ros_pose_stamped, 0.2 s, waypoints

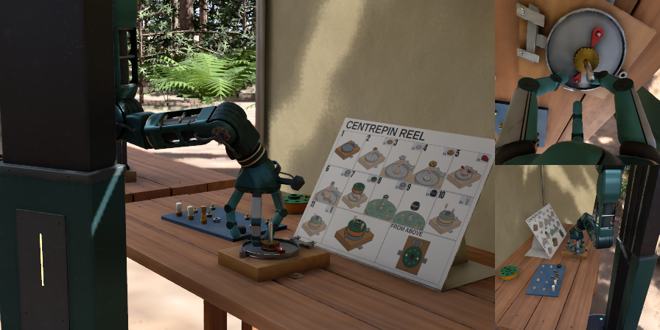R 120 -301 54, -2 1 -100, -80 60 2, 50, tips 0 -26 153, 22 13 153, -42 24 152. Base. Camera -1225 -934 477, 88 43 -18, 44 -90 1
pose: {position: {x: 0.1205, y: -0.3008, z: 0.0539}, orientation: {x: 0.446, y: -0.895, z: -0.007, w: 0.007}}
gripper: {position: 0.0503}
thumb: {thumb_x: 0.0000, thumb_y: -0.0262, thumb_z: 0.1525}
index: {index_x: 0.0220, index_y: 0.0127, index_z: 0.1527}
middle: {middle_x: -0.0422, middle_y: 0.0243, middle_z: 0.1524}
base: {forward: 0.0000, left: 0.0000, turn_left: 0.000}

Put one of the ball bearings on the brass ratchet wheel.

pose: {position: {x: 0.1205, y: -0.3008, z: 0.0632}, orientation: {x: 0.446, y: -0.895, z: -0.007, w: 0.007}}
gripper: {position: 0.0456}
thumb: {thumb_x: 0.0000, thumb_y: -0.0269, thumb_z: 0.1525}
index: {index_x: 0.0232, index_y: 0.0135, index_z: 0.1527}
middle: {middle_x: -0.0324, middle_y: 0.0185, middle_z: 0.1524}
